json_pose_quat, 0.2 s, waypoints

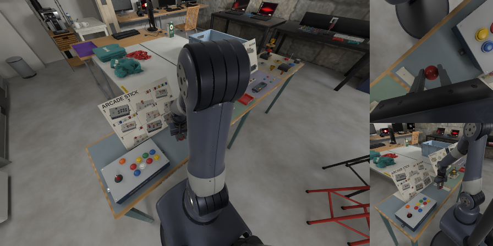R 360 -73 113, -1 -1 -100, 20 98 -1, 33. Camera 7 114 711, 55 -33 -77, -51 -86 0
{"arm": {"position": [0.360, -0.073, 0.113], "rotation": [0.004, -0.103, -0.995, 0.006], "gripper": 0.033}}

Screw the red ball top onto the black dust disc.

{"arm": {"position": [0.357, -0.020, 0.118], "rotation": [0.004, -0.029, -1.000, 0.001], "gripper": 0.027}}
